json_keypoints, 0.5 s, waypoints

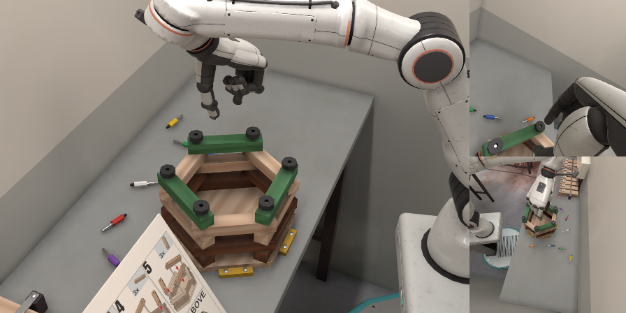R 585 -81 272, 1 0 -100, -59 -81 0, 26, tips 21 33 176, 22 100 178, 9 61 105, -14 57 94, -30 55 84. Base. Camera 424 879 969, 11 -75 -65, -99 -15 0
{"arm": {"points": [584.0, -81.2, 392.2, 598.2, -62.5, 272.3, 571.1, -99.6, 272.1], "thumb": [21.2, 33.3, 176.4], "index": [21.7, 99.8, 177.6], "middle": [8.9, 61.3, 104.8], "ring": [-13.8, 57.2, 93.8], "little": [-30.1, 55.2, 84.3]}, "base": [0.0, 0.0, 0.000]}

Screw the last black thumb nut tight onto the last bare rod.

{"done": true}
